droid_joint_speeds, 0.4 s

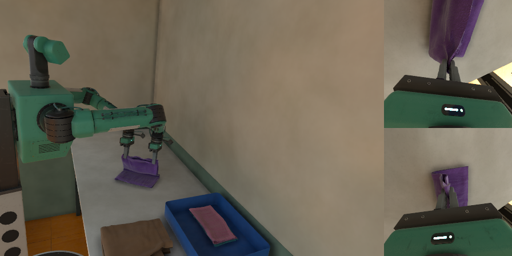R joints 93 5 -123 67 -70 70 104, 643 -29 127, -13 -11 -99, -74 -66 17, 7. L joints 79 35 -101 102 87 -72 18, 522 110 128, -14 -11 -98, -75 -64 18, 8. Torso joints 742. Base. Camera -173 -1333 889, 61 73 -32, 79 -61 11

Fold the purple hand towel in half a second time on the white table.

[0.03, 0.26, -0.06, 0.50, -0.34, -0.50, 0.30, 0.96, 0.01, -0.16, -0.17, 0.17, -0.47, -0.06, 0.49, 0.95, 0.006, 0.000, 0.000, 0.000]
